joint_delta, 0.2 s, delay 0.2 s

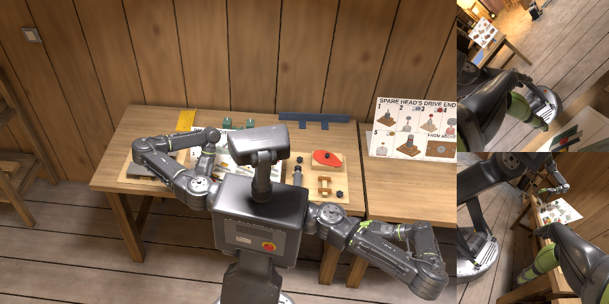R joints 91 116 -118 111 140 -74 -110, 184 -379 114, 3 35 -94, 10 93 35, 96, tips 15 -12 123, 21 106 124, 4 106 125, -13 107 122, -28 104 102. L joints 85 66 -98 114 109 -107 -136, 292 322 135, 1 0 -100, 100 -10 1, 96, tips 15 12 123, 21 -106 124, 4 -106 125, -13 -107 122, -28 -104 102. Torso joints 468. Base. Camera -758 -161 1501, 66 22 -72, 29 -96 -3

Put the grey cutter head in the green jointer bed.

R500500500501500500501500t500500500i500500500m500500500r500500500l500500500 L500500500500500500499500 B511508506
